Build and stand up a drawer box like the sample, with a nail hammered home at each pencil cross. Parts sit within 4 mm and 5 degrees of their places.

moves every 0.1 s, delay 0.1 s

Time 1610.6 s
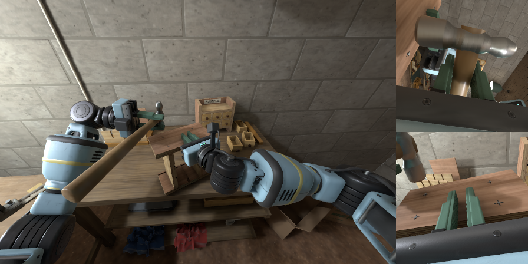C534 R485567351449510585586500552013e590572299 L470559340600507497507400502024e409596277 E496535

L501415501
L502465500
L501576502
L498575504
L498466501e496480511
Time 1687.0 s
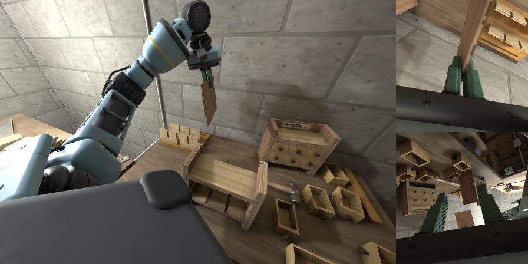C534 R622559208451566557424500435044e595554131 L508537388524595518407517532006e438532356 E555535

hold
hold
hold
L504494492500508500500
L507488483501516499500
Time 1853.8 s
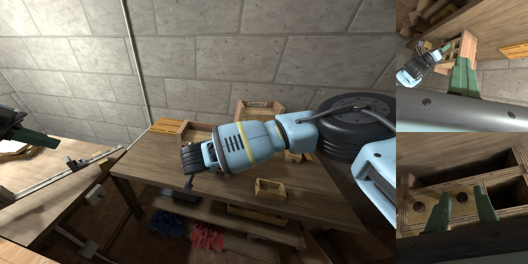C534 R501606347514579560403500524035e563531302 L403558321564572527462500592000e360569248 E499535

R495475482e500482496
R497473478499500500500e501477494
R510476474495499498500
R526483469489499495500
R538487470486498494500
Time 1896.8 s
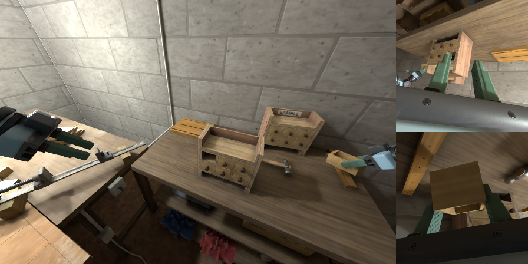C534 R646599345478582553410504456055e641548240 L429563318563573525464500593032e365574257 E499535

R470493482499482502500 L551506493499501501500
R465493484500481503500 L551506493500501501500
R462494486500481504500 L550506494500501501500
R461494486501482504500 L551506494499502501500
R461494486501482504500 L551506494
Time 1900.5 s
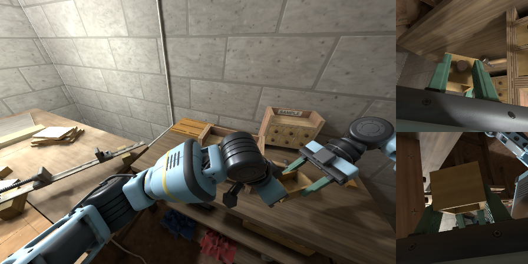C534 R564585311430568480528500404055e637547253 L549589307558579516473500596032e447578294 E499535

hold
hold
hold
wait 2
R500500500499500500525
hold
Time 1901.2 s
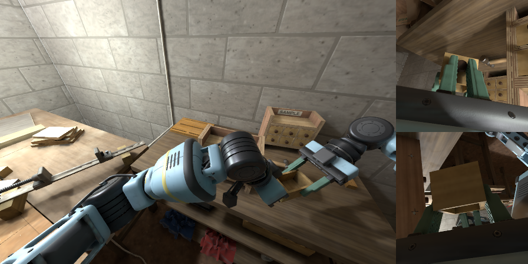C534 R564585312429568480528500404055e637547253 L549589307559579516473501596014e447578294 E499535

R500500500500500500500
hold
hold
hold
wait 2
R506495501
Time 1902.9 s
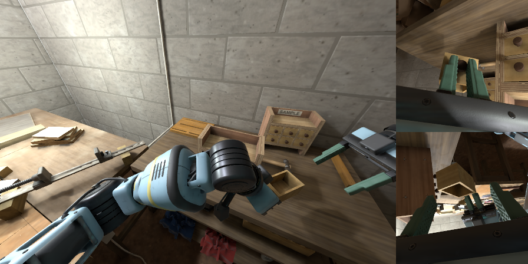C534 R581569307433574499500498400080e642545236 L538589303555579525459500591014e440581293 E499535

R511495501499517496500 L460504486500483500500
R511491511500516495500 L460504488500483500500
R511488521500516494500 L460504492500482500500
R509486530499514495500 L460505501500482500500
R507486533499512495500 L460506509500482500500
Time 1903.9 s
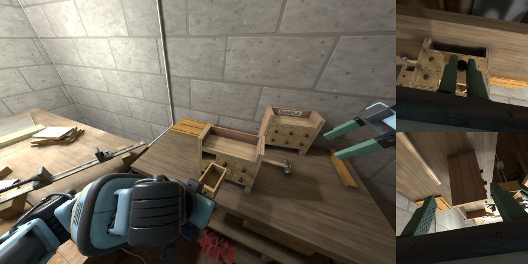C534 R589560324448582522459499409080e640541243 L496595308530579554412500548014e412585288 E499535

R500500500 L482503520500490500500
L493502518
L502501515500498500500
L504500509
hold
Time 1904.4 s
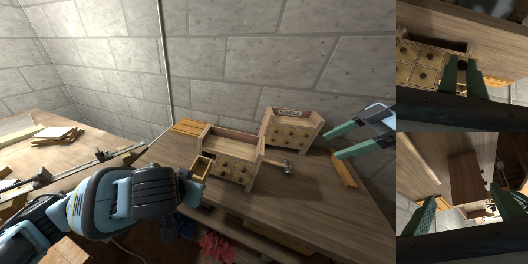C534 R589560324448582523459499409080e640541243 L492596316524579556408501539014e409585288 E499535

hold
hold
L502502502503500500500
L504504504505501499500
L505505505506501498500
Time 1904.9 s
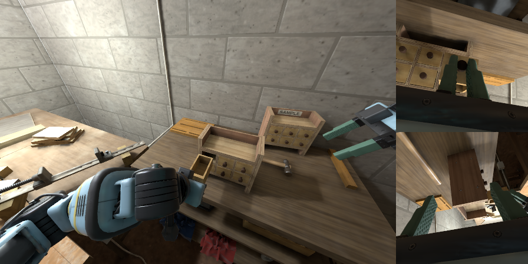C534 R589560324448582523460499409080e640541243 L493597317525577559408499539014e409586287 E499535

L504505505507500497500
L504505505506500498500
L504503505504500499500
hold
L501500501
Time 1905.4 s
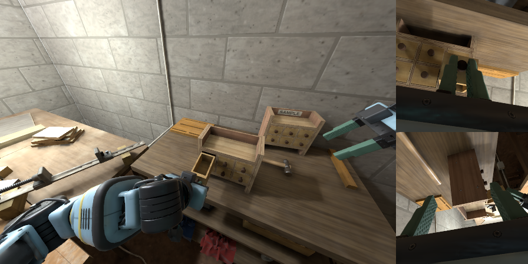C534 R589560324448582523460499409080e640541243 L495599320527571565408499540014e409588286 E499535

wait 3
L500500501500500499500
L500500502
L500500502
L501500502
hold
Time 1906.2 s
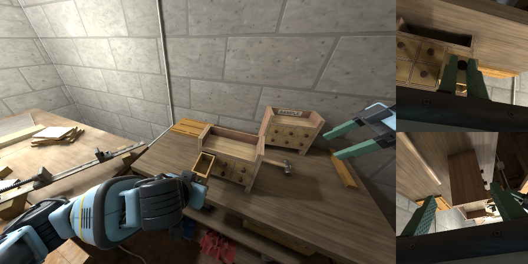C534 R589560324448582523460499409080e640541243 L495599321528570565408500540014e409588286 E499535

L501500502
hold
L501501502
hold
hold
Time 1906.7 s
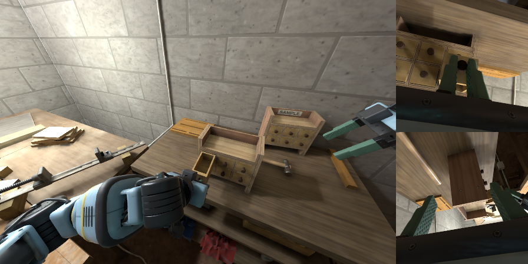C534 R589560324448582523460499409080e640541243 L496599322528570565408499540014e409588286 E499535

L500499501499500500500
L500498501498500501500
L500496501497501501500
L501496501496500501500
L501496501496500502500
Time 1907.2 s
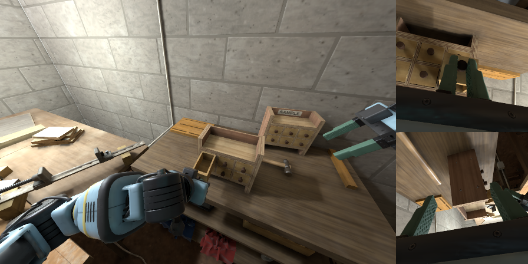C534 R589560324448582523460499409080e640541243 L496598322527573563408500540014e410587287 E499535

L501495501496500502500
L501495501496500502500
L501496502496500502500
L501497503497500501500
L501498504
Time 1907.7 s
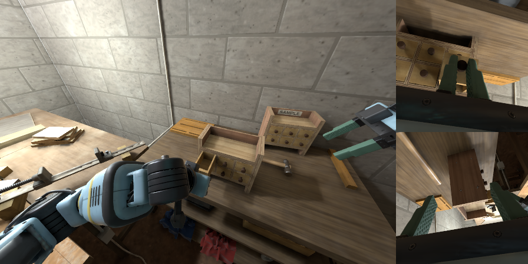C534 R589560324448582523460499409080e640541243 L496596323524579557408500540014e413584289 E499535

L501499503e500496502
hold
hold
hold
L501500501500500500508
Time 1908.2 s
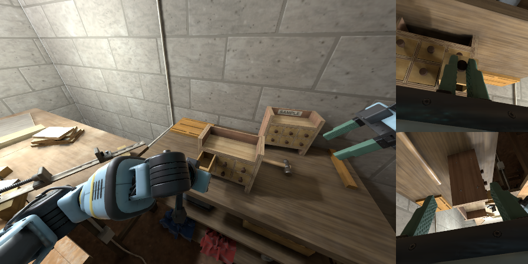C534 R589560324448582523460499409080e640541243 L497595324525579556408500540014e413583290 E499535

L502500503
L502500505
L502500505
L502500505
L502500505
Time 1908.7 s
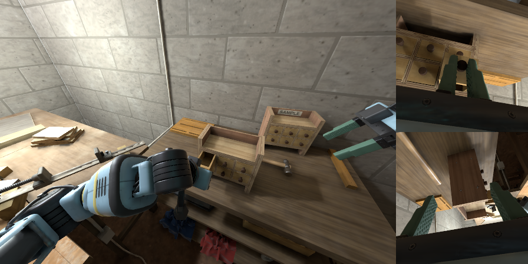C534 R589560324448582523460499409080e640541243 L498595326524579556408500540015e414583290 E499535

L502500506
L502500505
L503500505
L503500505
L502500505
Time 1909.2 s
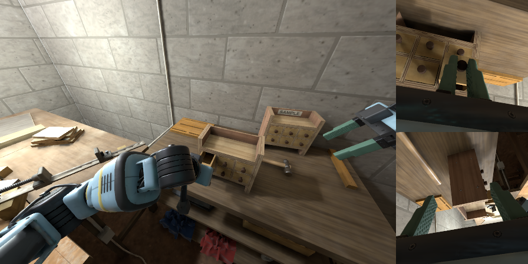C534 R589560324448582523460499409080e640541243 L499596329524579556408500540015e415582291 E499535

L502499505
L502499505
L503500505
L503500505
L502500505
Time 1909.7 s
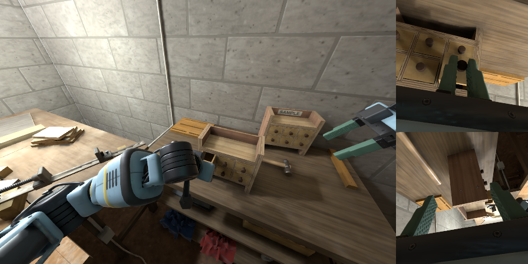C534 R589560324448582523460499409080e640541243 L500595332524579556408500540015e417582291 E499535

L502500505
L502500505
L502500504
hold
hold
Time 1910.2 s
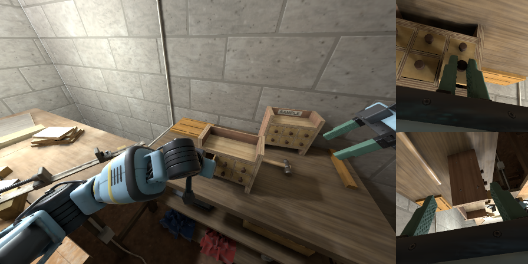C534 R589560324448582523460499409080e640541243 L501596334524579556408500540015e418581292 E499535

hold
L500500501
L501500503
L502500505
L503500505
L503500505
L502500505
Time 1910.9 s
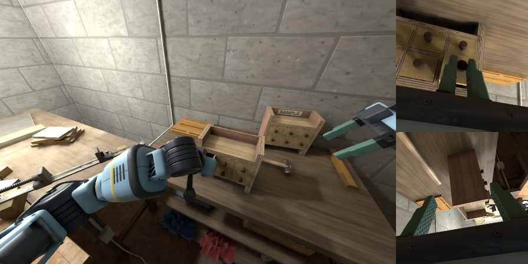C534 R589560324448582523460499409080e640541243 L502596336524579556408500540015e419581292 E499535

L502500505
L502499505
L502499505
L502500505
L502500505
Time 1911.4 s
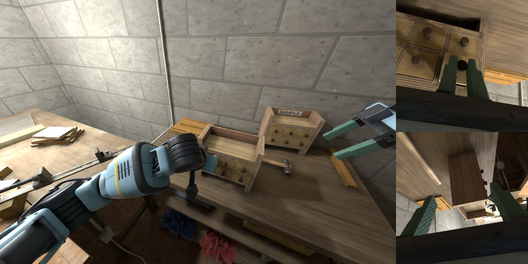C534 R589560324448582523460499409080e640541243 L503596339524579556408500540015e420580293 E499535

L503500505
L503500505
L502500505
L502500505
L502499505
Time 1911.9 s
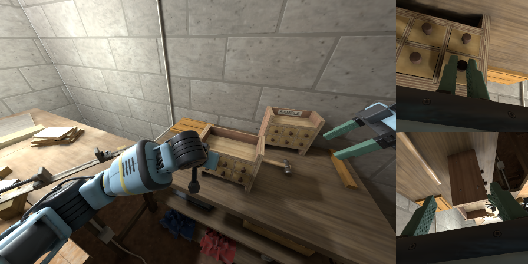C534 R589560324448582523460499409080e640541243 L504596341524579556408500540015e422580293 E499535

L502499504
L501500502
hold
hold
L500500500500500500520
hold
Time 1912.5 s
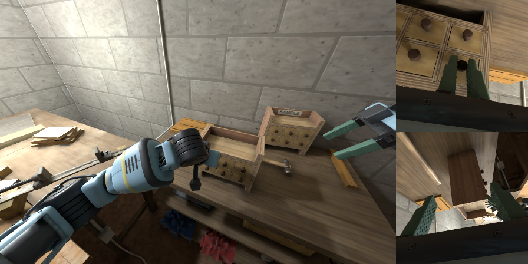C534 R589560324448582523460499409080e640541243 L505596343524579556408500540015e422580293 E499535

hold
hold
hold
hold
L497492494
L494484488e494491503
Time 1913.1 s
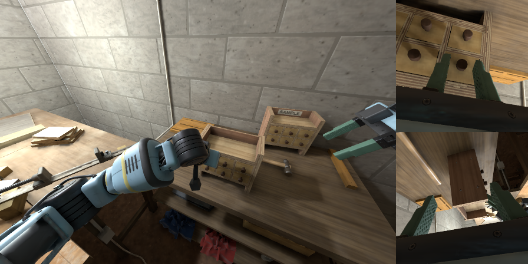C534 R589560324448582523460499409080e640541243 L505594342524579556408500540035e422579293 E499535

L492476483
L489472480500501500500
L477473481500504500500
L464477485501508499500
L455482489501511499500
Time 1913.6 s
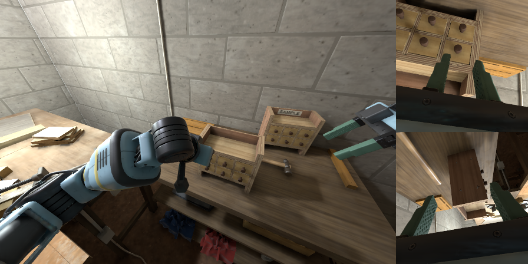C534 R589560324448582523460499409080e640541243 L494581332528578556411500545035e411574293 E499535

L451487492501513499500
L450489493501513499500
L450489494501513499500e446495470
L450488494502513499500
L450488493502513498500
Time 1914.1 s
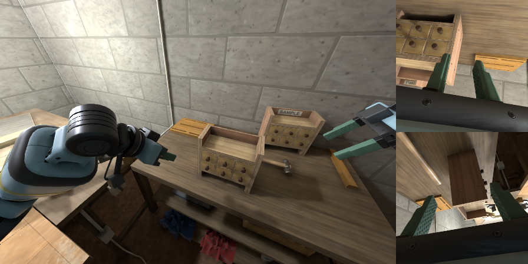C534 R589560324448582523460499409080e640541243 L468574328543576549424501565035e383573279 E499535

L450489493501513498500
L450488493501513499500
L450488493501513499500
L450489493501513499500
L450489493501513499500
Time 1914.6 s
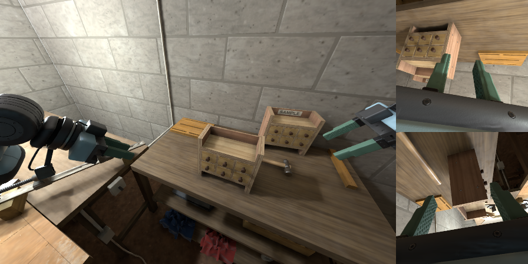C534 R589560324448582523460499409080e640541243 L440568324556574538442501582035e364569258 E499535

L450489493502513499500
L450489492502513499500
L451489492501513499500
L454489493501513499500
L459491494501511499500
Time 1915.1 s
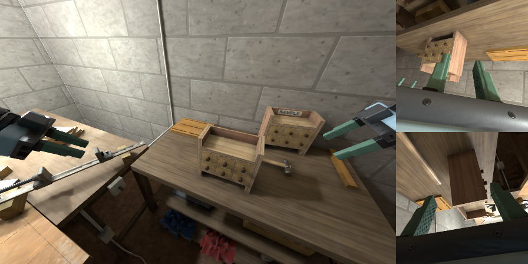C534 R589560324448582523460499409080e640541243 L414561320566571525464500593035e357564245 E499535

L467494495501509500500
L475495496501507500500
L486497498
hold
hold
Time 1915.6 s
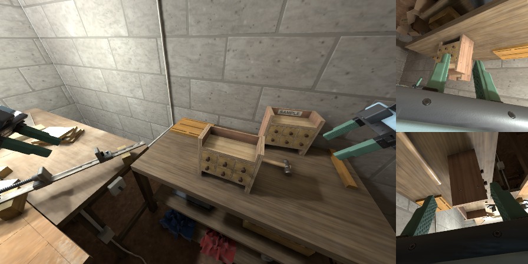C534 R589560324448582523460499409080e640541243 L402559318569570519473500596035e356562244 E499535

hold
hold
hold
hold
hold
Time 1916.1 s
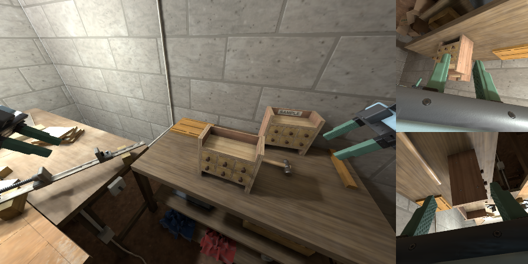C534 R589560324448582523460499409080e640541243 L403559318569570519473500596035e356562244 E499535

hold
hold
hold
hold
hold
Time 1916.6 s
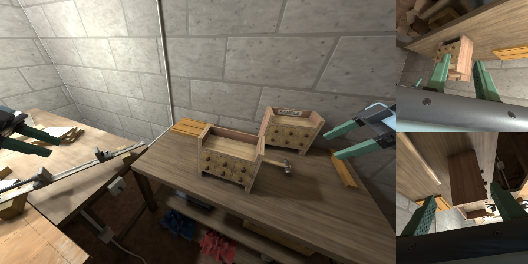C534 R589560324448582523460499409080e640541243 L403559318569570519473500596035e356562244 E499535

done
